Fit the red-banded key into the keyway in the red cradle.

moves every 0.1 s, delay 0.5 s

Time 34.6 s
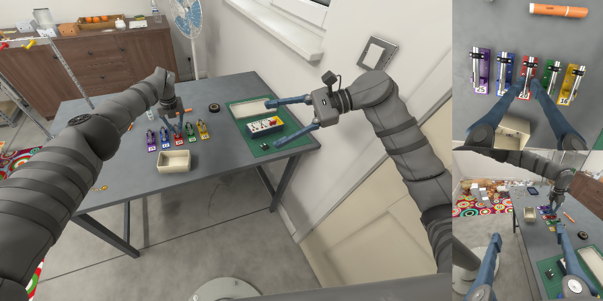C549 R530590353411545505491472596124e620599283 L441644406496599514595500532012e427567316

hold
hold
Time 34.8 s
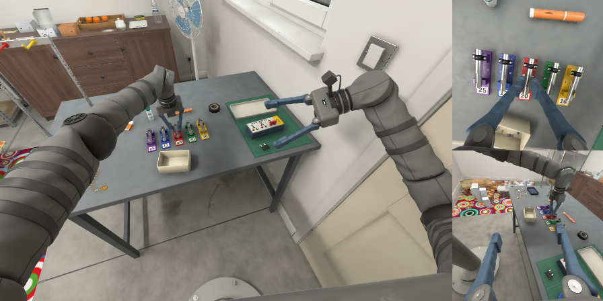C549 R530590353411545505491472596124e620599283 L441644406496599514595500532012e427567316

hold
hold
L500501500
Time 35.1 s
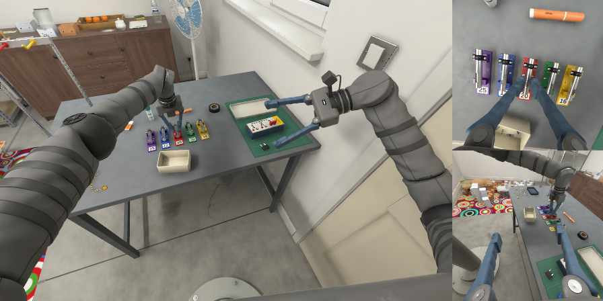C549 R530590353411545505491473596124e620599283 L441644406496599514595500532012e427567316

L500504500
L500506500
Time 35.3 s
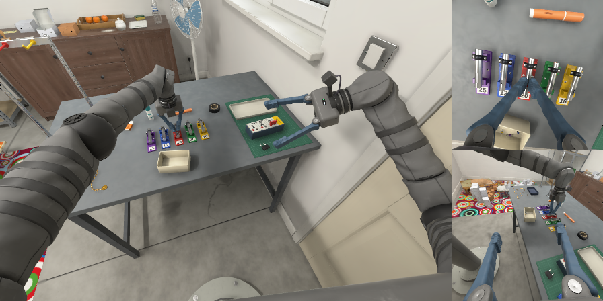C549 R530590353411545505491472596124e620599283 L441644406496599514595500532000e427567316

L500505499
L501503499
L500502499
